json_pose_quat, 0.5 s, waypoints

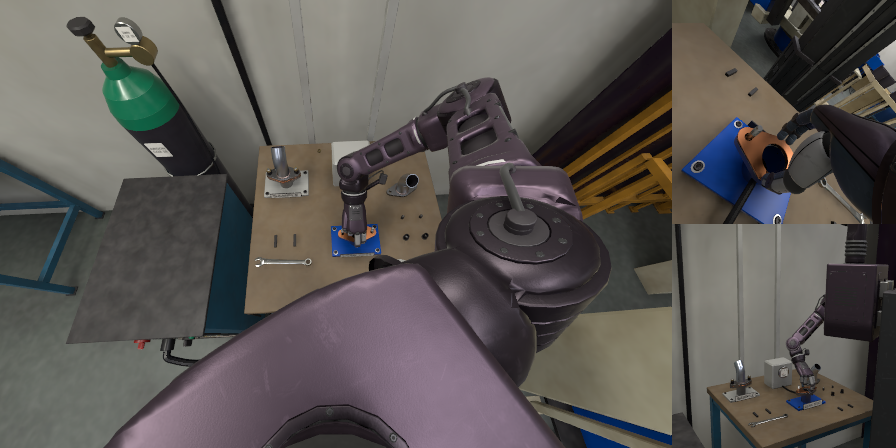R 295 -229 77, 0 -1 -100, -88 47 -1, 45, tips 13 10 104, 20 67 105, 5 69 105, -8 36 47, -18 35 43. Base. Head -32 66. Camera 101 -35 735, 35 -21 -91, -53 -85 0
{"arm": {"position": [0.295, -0.229, 0.077], "rotation": [0.002, 0.513, -0.858, 0.005], "gripper": 0.045, "thumb": [0.013, 0.010, 0.104], "index": [0.020, 0.067, 0.105], "middle": [0.005, 0.069, 0.105], "ring": [-0.008, 0.036, 0.047], "little": [-0.018, 0.035, 0.043]}, "base": [0.000, 0.000, 0.000], "head": [-0.560, 1.151]}

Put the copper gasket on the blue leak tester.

{"arm": {"position": [0.296, -0.229, 0.074], "gripper": 0.031, "thumb": [0.014, 0.026, 0.102], "index": [0.019, 0.060, 0.105], "middle": [0.005, 0.062, 0.104]}, "head": [-0.558, 1.150]}
